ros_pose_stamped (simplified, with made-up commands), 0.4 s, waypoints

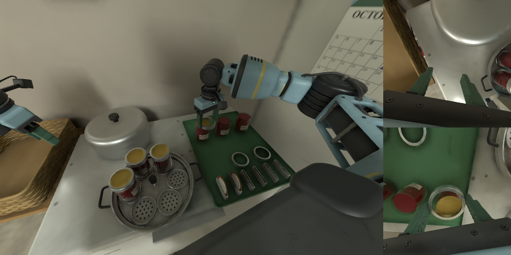R 545 -274 131, 0 0 -100, -18 98 0, 71. L 605 255 204, 13 -11 -99, -67 -74 -1, 58. Base. Camera 176 -34 497, 67 -30 -68, -41 -91 0
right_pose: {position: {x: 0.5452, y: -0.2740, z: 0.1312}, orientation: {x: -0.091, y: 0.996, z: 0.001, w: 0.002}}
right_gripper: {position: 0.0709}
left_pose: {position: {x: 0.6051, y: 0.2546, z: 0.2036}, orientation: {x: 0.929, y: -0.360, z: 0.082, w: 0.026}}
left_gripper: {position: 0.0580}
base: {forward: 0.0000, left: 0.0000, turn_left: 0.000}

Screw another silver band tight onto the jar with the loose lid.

right_pose: {position: {x: 0.5719, y: -0.2685, z: 0.1202}, orientation: {x: -0.091, y: 0.996, z: 0.001, w: 0.002}}
right_gripper: {position: 0.0609}
left_pose: {position: {x: 0.6055, y: 0.2550, z: 0.2032}, orientation: {x: 0.929, y: -0.360, z: 0.082, w: 0.026}}
base: {forward: 0.0000, left: 0.0001, turn_left: 0.000}
